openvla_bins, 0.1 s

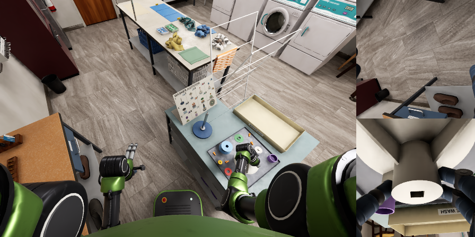R 514 287 965, 38 25 89, -58 -69 44, 48, tips 0 -32 145, 12 33 146, -12 32 146. L -233 214 721, -1 -12 99, 1 99 12, 126, tips 0 75 145, 12 -74 147, -12 -74 147. Base. Camera 1050, 0 -54 -84

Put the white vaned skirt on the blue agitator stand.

128 123 122 128 126 127 67 128 128 128 128 128 128 128 128 128 128 128 128 128 128 128 255 128 128 128 128 128 128 128 128 128 128 128 128
